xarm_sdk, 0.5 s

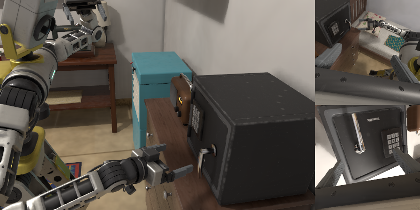R 476 -320 157, 89 43 -17, -43 90 0, 110. L 243 115 477, 29 -80 -52, -95 -31 -4, 110. Camera 288 -920 661, 19 86 -47, 98 -19 3
right.set_servo_cartesian([475.5, -320.0, 157.4, -179.0, 80.2, -153.2])
right.set_gripper_position(850)
left.set_servo_cartesian([243.5, 114.8, 476.8, -175.1, -58.6, -75.9])
left.set_gripper_position(850)

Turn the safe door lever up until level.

right.set_servo_cartesian([501.3, -312.4, 136.9, -180.8, 69.5, -157.0])
right.set_gripper_position(340)
